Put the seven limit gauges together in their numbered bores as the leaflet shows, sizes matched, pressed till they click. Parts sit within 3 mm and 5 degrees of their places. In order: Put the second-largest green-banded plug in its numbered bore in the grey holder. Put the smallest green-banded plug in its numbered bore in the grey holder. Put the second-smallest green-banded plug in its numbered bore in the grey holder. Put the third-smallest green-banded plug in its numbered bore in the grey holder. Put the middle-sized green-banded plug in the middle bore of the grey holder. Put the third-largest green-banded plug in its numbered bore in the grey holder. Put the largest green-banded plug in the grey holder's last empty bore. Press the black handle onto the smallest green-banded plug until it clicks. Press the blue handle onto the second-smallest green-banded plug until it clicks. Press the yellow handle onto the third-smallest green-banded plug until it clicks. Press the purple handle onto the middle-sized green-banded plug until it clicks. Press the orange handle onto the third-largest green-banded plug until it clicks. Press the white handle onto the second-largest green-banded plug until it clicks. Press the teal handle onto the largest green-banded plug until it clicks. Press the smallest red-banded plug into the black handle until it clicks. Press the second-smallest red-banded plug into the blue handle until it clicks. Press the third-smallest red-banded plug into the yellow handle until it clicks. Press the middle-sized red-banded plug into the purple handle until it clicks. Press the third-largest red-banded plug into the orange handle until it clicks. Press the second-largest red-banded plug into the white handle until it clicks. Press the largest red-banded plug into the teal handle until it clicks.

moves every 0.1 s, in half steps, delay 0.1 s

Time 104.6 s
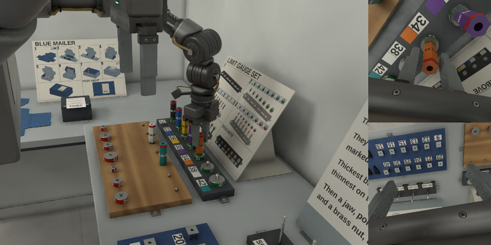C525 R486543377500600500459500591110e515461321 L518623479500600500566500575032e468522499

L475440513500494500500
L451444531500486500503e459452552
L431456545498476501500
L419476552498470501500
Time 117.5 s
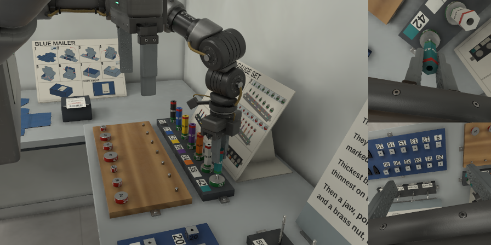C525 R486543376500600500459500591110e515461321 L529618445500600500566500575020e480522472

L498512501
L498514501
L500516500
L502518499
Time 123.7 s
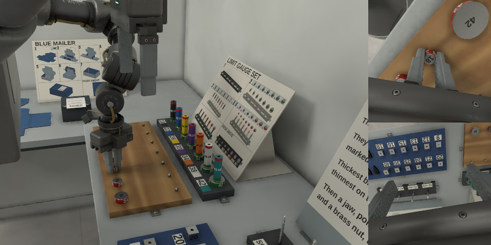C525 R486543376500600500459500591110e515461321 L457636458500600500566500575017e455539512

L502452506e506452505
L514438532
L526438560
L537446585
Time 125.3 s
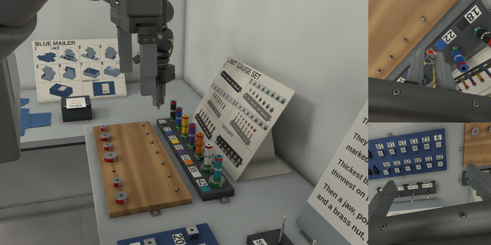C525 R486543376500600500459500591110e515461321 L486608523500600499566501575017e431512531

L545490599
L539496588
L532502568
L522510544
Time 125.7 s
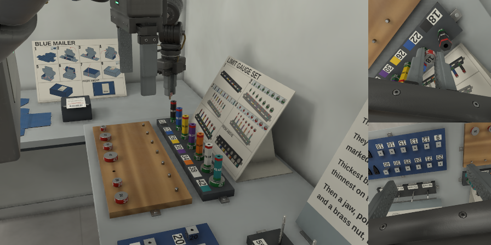C525 R486543377500600500459500591110e515461321 L494606541500600499566501575017e438514527

L512514526
L505510511
hold
hold
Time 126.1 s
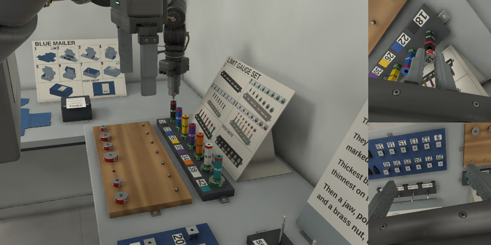C525 R486543377500600500459500591110e515461321 L495608545500600500566500575017e441516525

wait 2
L500504500
L500508500
L500512500
L500514500
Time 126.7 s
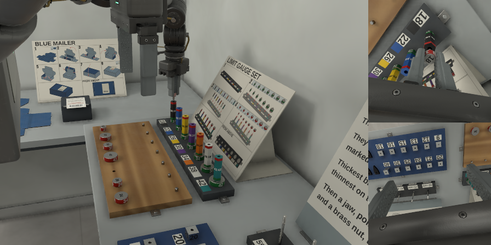C525 R486543377500600500459500591110e515461321 L495610545500600500566500575017e442517525

L499516498
L499520498
L499522498
L500524500
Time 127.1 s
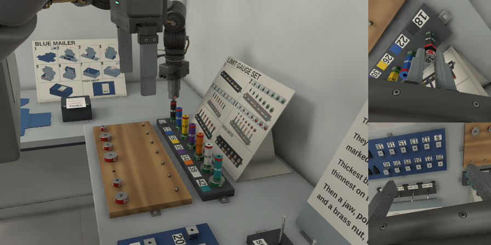C525 R486543376500600500459500591110e515461321 L495613545500600500566500575017e442519525

L501524502
L500526503
L498524501
hold
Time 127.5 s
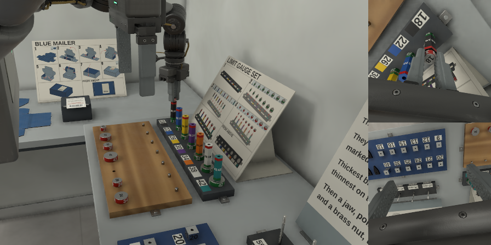C525 R486543376500600500459500591110e515461321 L496614545501600500566500575017e442520525

hold
hold
L497510502
L497502502498500501513
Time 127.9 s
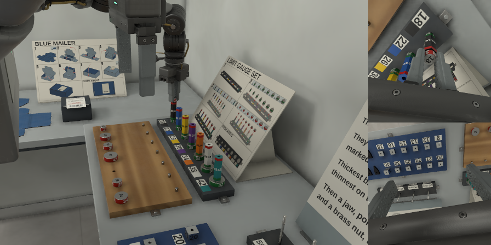C525 R486543376500600500459500591110e515461321 L495614544501600500566499575017e442520525

hold
L498500501
hold
hold
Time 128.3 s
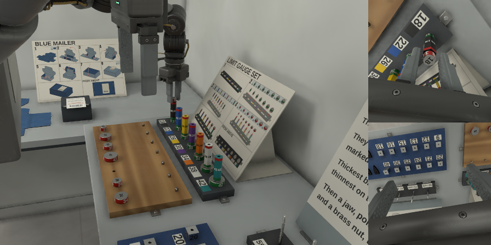C525 R486543377500600500459500591110e515461321 L495614545500600499566500575030e442520525

hold
hold
hold
hold
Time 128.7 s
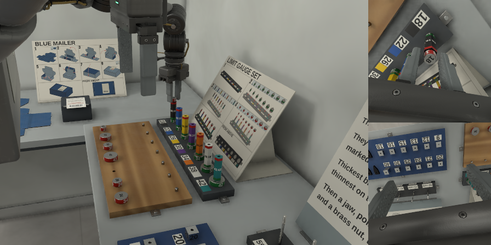C525 R486543377500600500459500591110e515461321 L495614545500600500566500575030e442520525

L500478500
L495456496
L469450488
L435464478500500500506
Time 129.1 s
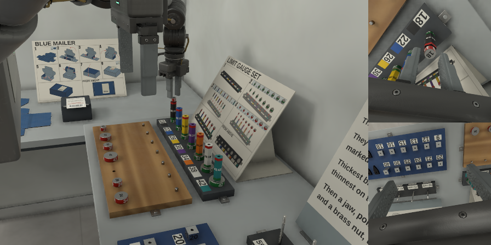C525 R487543376500600500459500591110e515461321 L493608544500600500566500575030e438515527

L411486473
L404506471
L400522469
L402528467
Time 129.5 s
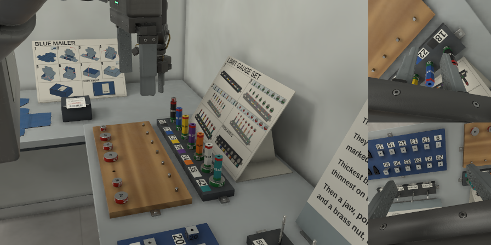C525 R486543377500600500459500591110e515461321 L475607538501600500566499575036e418514536

L404532466
L406534467e421514518
L408538468
L408540468
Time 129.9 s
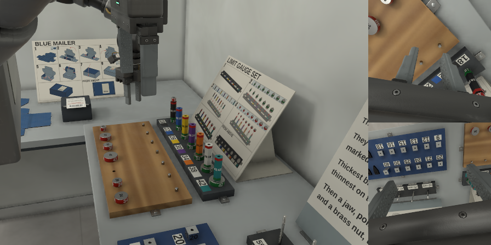C525 R486544376500600500459500591110e514462320 L455615531501600500566500575036e402518540

L410544469
L416550472
L429550477
L444546481
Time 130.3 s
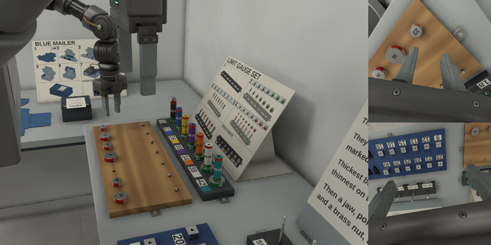C525 R486543377500600500459500591110e514462320 L438624525501600500566500576036e388523541

L469534488
L485526493
L496514498
hold
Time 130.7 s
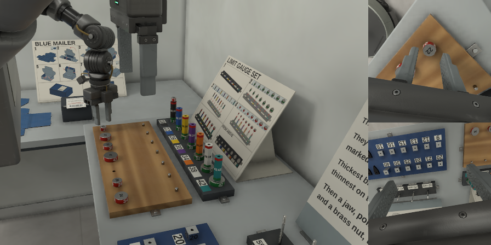C525 R486543377500600500459500591110e514462320 L434630524500600500566500575036e386526541

hold
hold
L500506500
L500516500
L500524500
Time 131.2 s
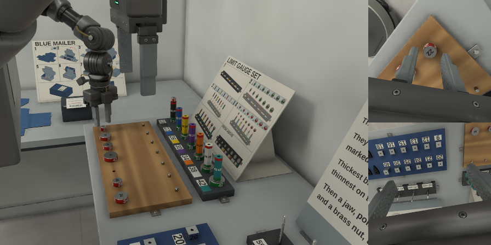C525 R486543376500600500459500591110e514462320 L434632524500600500566500575036e387527541

L498526501
L498520501
L500512500
hold
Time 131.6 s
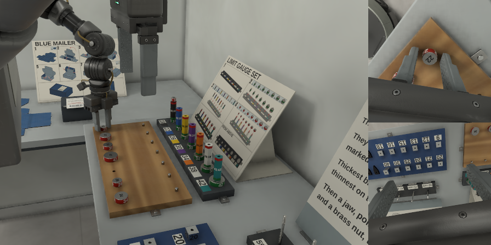C525 R486543377500600500459500591110e514462320 L433636524500600500566500575036e388529541

hold
L500500500500500500464
hold
L500500500
hold
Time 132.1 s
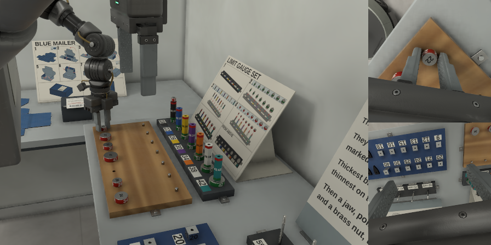C525 R486543377500600500459500591110e514462320 L434636524500600500566500575021e388529541

hold
hold
L500476500
L504454499
L528436502
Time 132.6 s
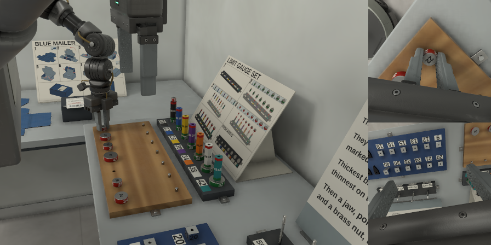C525 R486543377500600500459500591110e514462320 L434633524500600500566500575021e386527541

L557432503
L581438503e566466499
L592448505
L598456505
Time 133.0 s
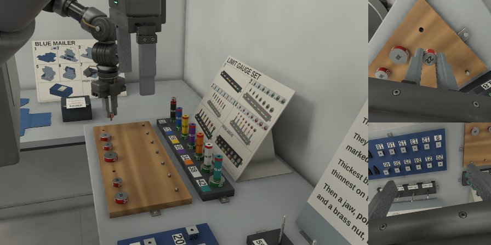C525 R486543377500600500459500591110e515461321 L446620525500600499566500575021e397521541

L598460505
L598462505
L599466507
L601470506e592476470
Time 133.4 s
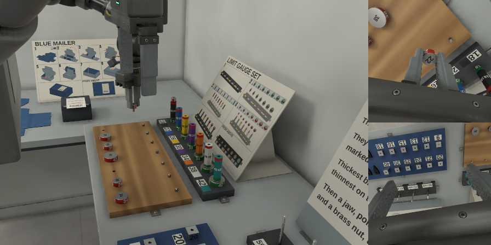C525 R486543377500600500459500591110e515461321 L466612526500600499566501575021e414517538

L602472505e591478466
L605476505
L601482506
L588490505
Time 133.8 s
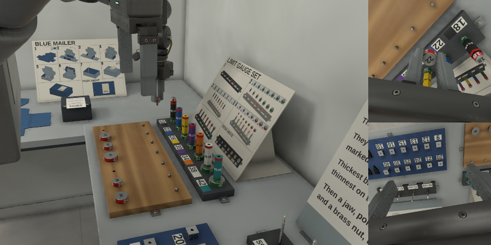C525 R486543377500600500459500591110e515461321 L487607527500600499566501575021e433514530

L572498504
L547508503
L524514502502500499500
L508510501
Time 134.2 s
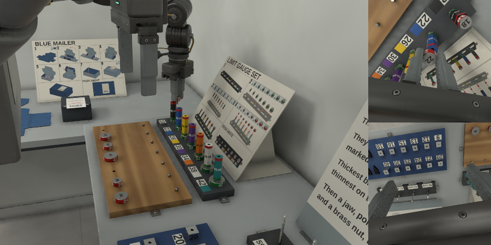C525 R486543376500600500459500591110e515461321 L500607528500600499566501575021e444516524

hold
hold
hold
L500504500
